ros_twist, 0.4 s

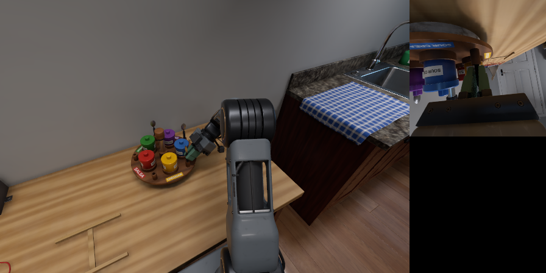R 497 -54 108, -1 75 -66, -100 -1 -1, 8. Base. Camera 15 128 661, 67 -34 -66, -46 -89 0

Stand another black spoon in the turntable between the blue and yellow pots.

twist: {linear: {x: 0.001, y: 0.000, z: 0.000}, angular: {x: 0.00, y: 0.00, z: 0.00}}
gripper: {position: 0.033}
cmd_vel: {linear: {x: 0.000, y: 0.000}, angular: {z: 0.000}}
